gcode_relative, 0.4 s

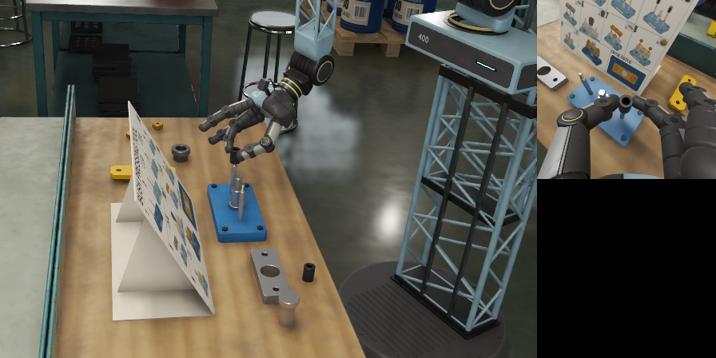R 674 -107 145, 79 11 -61, 18 -98 5, 17, tips 0 -23 175, 30 95 176, 0 18 178, -30 98 175. Camera 1528 1166 928, -52 -70 -49, -83 56 9

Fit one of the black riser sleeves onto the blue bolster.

G91 G1 X0.2 Y0.5 Z-23.9 A0.0 B0.0 C0.0 S2.0
